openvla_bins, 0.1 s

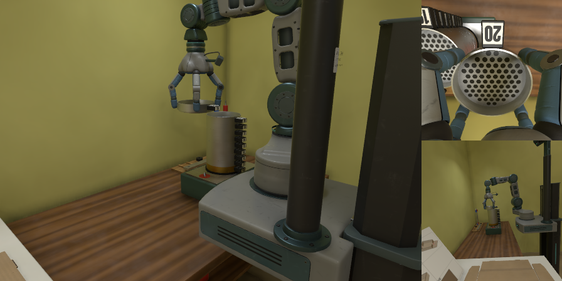R -47 -122 965, 0 97 26, -100 1 -6, 117, tips 0 -67 157, 67 0 158, 0 69 158, -68 0 158. Base. Camera 478, 0 -97 -26

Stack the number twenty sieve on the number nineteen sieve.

144 121 139 128 128 128 163 128 128 128 128 128 128 128 128 128 128 128 128 128 128 128
